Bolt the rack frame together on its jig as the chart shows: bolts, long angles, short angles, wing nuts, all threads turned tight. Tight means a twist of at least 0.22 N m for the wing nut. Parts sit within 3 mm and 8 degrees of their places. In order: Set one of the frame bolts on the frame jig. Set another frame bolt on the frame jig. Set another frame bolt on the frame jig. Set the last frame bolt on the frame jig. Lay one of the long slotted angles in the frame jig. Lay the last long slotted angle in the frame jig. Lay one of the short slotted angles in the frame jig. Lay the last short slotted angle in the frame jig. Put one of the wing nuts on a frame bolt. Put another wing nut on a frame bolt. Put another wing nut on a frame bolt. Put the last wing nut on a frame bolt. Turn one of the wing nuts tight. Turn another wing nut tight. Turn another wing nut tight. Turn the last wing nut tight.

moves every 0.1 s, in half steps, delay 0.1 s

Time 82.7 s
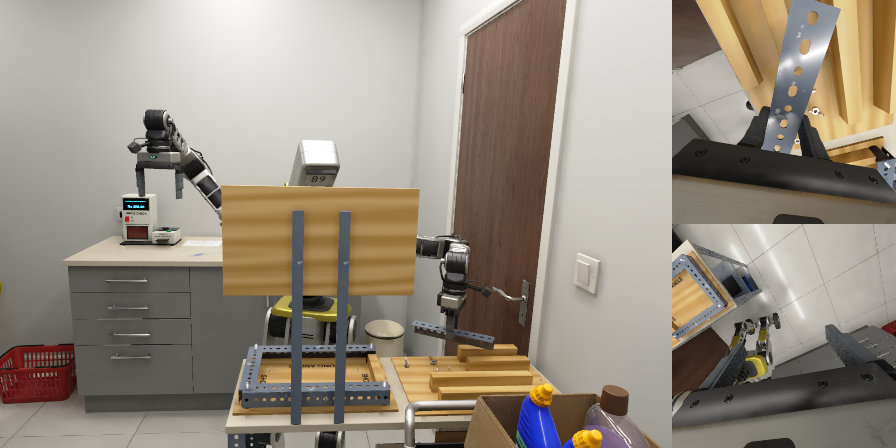C510 R372540574500600500402500520110e373520638 L583633552501600500447501415040e603585623

L384500454499560502500
L388498455499558502500
L394498457500554500500
L401500459500552500500
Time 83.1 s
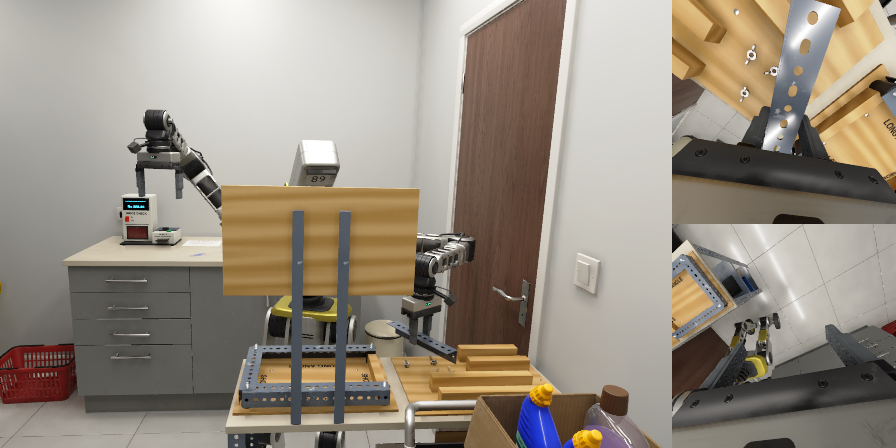C510 R372540574500600500402500520110e373520638 L558633542500600500416500446040e602579602

L405500460499550502500e464470409
L407500463499548502500e459468411
L412504465498544499500
L440526477498530499500
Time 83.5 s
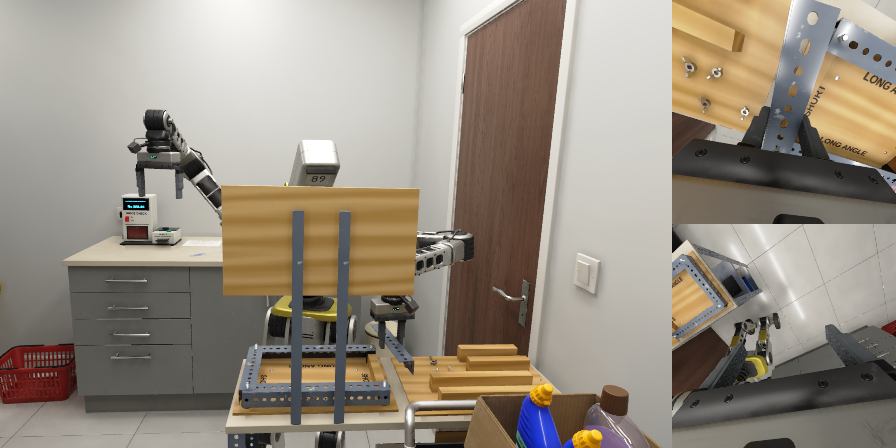C510 R372540574500600500402500520110e373519638 L537633534500600500402500481040e595573581

L470544487499516502500
L493548496
L501540498
L500522500
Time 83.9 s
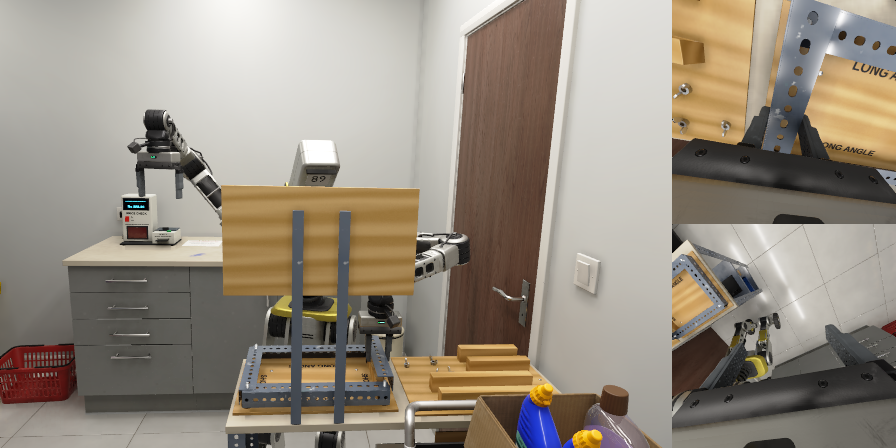C510 R372540574500600500402500520110e373520638 L531643531500600500400500492040e589573572

L500506500
hold
hold
L500506500
L500514500
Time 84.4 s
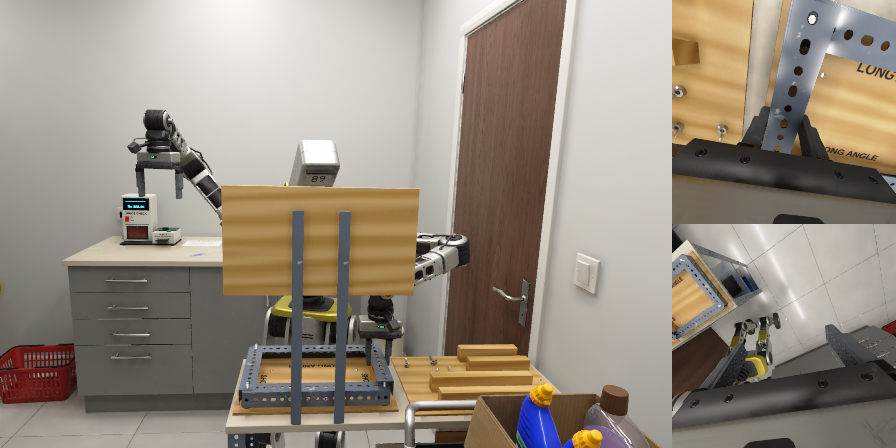C510 R372540574500600500402500520110e373520638 L531645531500600500400500492040e589574572

L500518500
L500516500
L500510500
hold
